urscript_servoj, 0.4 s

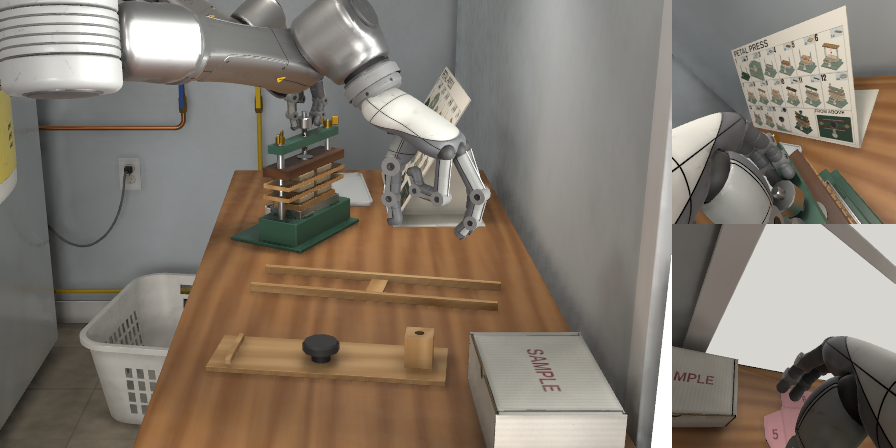R joints 90 69 -87 111 63 -81 97, 703 -296 302, 0 0 -100, 86 -51 0, 66, tips 12 10 134, 26 92 136, 7 92 135, -11 44 71. L joints 90 102 -108 123 54 -68 105, 548 558 232, 0 -1 -100, -61 -80 1, 39, tips 14 -23 134, 25 -78 136, 7 -78 135, -11 -43 71. Torso joints 733. Base. Camera 584 -1365 639, 1 95 -31, 100 -1 0
servoj([1.5785, 1.1960, -1.5125, 1.9378, 1.0910, -1.4075, 1.6894]) # right
rq_move(93) # right
set_thumb([0.012, 0.010, 0.134]) # right
set_index([0.026, 0.092, 0.136]) # right
set_middle([0.007, 0.092, 0.135]) # right
set_ring([-0.011, 0.044, 0.071]) # right
servoj([1.5631, 1.7719, -1.8867, 2.1451, 0.9440, -1.1781, 1.8276]) # left
rq_move(159) # left
set_thumb([0.014, -0.023, 0.134]) # left
set_index([0.025, -0.078, 0.136]) # left
set_middle([0.007, -0.078, 0.135]) # left
set_ring([-0.011, -0.043, 0.071]) # left
set_torso([0.733])
set_base([0.000, 0.000, 0.0000])

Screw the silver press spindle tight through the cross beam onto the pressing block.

servoj([1.5787, 1.1992, -1.5120, 1.9444, 1.0903, -1.4087, 1.6927]) # right
rq_move(92) # right
servoj([1.6373, 1.5915, -1.8987, 2.0386, 1.2116, -1.5651, 2.3490]) # left
rq_move(158) # left
set_index([0.025, -0.079, 0.136]) # left
set_middle([0.007, -0.078, 0.136]) # left
set_base([0.000, 0.000, 0.0001])
